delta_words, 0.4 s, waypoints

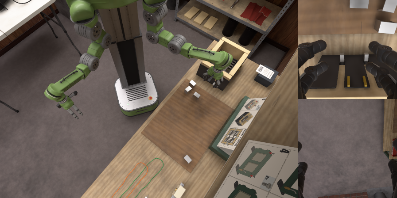R -541 1149 437, 0 100 0, 69 0 -72, 126, tips 18 -74 147, 18 74 147, -18 74 147, -18 -74 147. L 390 1124 614, 1 100 0, -74 0 67, 60, tips 18 38 146, 18 -38 146, -18 -38 146, -18 38 147. Base. Camera 1305, -3 92 40, 100 3 0

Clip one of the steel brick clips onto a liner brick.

R right 0 tipaway 0 L left 79 down 73 near 53 cw 1 close 1t500501500i500500500m500500500r500501500 B500500500
